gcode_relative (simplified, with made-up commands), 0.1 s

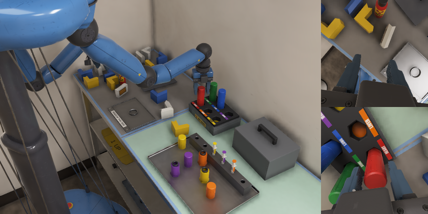R 569 -477 140, 1 0 -100, -55 83 0, 50. L 459 31 212, 34 1 -94, 0 -100 -1, 50. Base. Camera -707 -938 1104, 69 38 -62, 46 -89 -3

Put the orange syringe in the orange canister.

T1 G91 G1 X0.1 Y-0.3 Z9.0
T2 G91 G1 X-0.2 Y-0.7 Z0.1
